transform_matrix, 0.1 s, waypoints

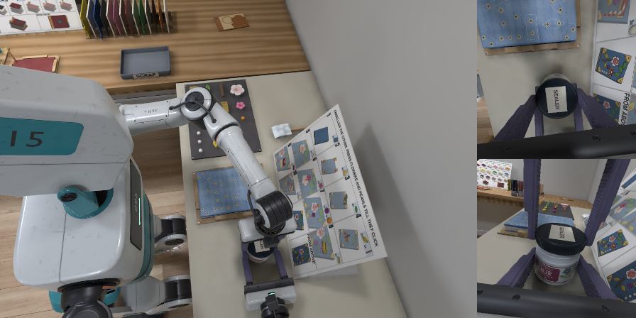R 443 -103 18, 2 95 -31, 100 -2 0, 78. L 444 -105 73, 0 0 -100, 100 4 0, 82. Base. Camera 319 -290 898, 12 48 -87, 98 -18 3
right matrix: 0.005 1.000 0.020 0.443 0.306 -0.021 0.952 -0.103 0.952 0.002 -0.306 0.018; gripper: 0.078
left matrix: -0.045 0.999 -0.004 0.444 0.999 0.045 -0.002 -0.105 -0.001 -0.005 -1.000 0.073; gripper: 0.082
base: 0.000 0.000 0.000

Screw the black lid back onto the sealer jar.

right matrix: 0.008 1.000 0.021 0.443 0.313 -0.022 0.949 -0.102 0.950 -0.001 -0.313 0.017; gripper: 0.069
left matrix: 0.025 1.000 -0.005 0.443 1.000 -0.025 -0.001 -0.105 -0.001 -0.005 -1.000 0.063; gripper: 0.072
